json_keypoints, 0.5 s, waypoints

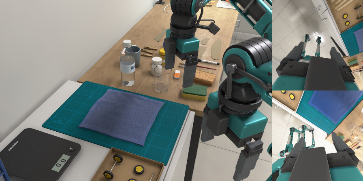R 331 -350 225, 0 0 -100, 0 -100 0, 94. L 407 -44 240, 0 0 -100, 0 -100 0, 94. Camera 701 217 654, -31 -74 -59, -92 39 0
{"right": {"points": [331.3, -350.0, 345.1, 331.4, -292.9, 225.2, 331.3, -406.9, 225.1]}, "left": {"points": [407.5, -44.4, 359.6, 407.5, -101.5, 239.7, 407.3, 12.5, 239.6]}}

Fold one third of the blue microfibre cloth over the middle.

{"right": {"points": [335.3, -367.3, 343.4, 341.4, -308.7, 224.3, 334.2, -422.5, 222.5]}}
